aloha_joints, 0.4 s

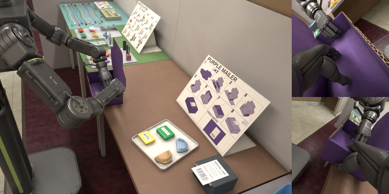R joints 35 45 -63 99 89 -57 -47, 393 -106 20, -18 8 -98, 11 99 6, 12, tips 13 29 105, 17 53 105, 3 54 105, -11 50 103, -24 51 92. L joints 36 33 -62 96 69 -56 -38, 434 41 14, 1 -1 -100, -12 99 -1, 68, tips 12 1 104, 18 -81 106, 3 -80 105, -11 -81 102, -23 -82 89. Torso joints 773. Base. Camera 164 -1087 807, 35 73 -59, 92 -39 6
[0.624, 0.578, -1.074, 1.675, 1.198, -0.980, -0.669, 0.85, 0.012, 0.001, 0.104, 0.018, -0.081, 0.106, 0.003, -0.080, 0.105, -0.011, -0.081, 0.102, -0.023, -0.082, 0.089, 0.613, 0.791, -1.092, 1.722, 1.555, -0.992, -0.822, 0.15, 0.013, 0.029, 0.105, 0.017, 0.053, 0.105, 0.003, 0.054, 0.105, -0.011, 0.050, 0.103, -0.024, 0.051, 0.092, 0.773, 0.000, 0.000, 0.000]

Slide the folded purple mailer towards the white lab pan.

[0.629, 0.596, -1.079, 1.700, 1.203, -0.941, -0.803, 0.85, 0.013, 0.001, 0.104, 0.018, -0.081, 0.106, 0.003, -0.080, 0.105, -0.011, -0.082, 0.102, -0.023, -0.082, 0.089, 0.614, 0.791, -1.089, 1.723, 1.563, -0.996, -0.810, 0.00, 0.014, 0.044, 0.099, 0.017, 0.046, 0.103, 0.003, 0.051, 0.104, -0.011, 0.048, 0.102, -0.023, 0.050, 0.091, 0.773, 0.000, 0.000, 0.000]
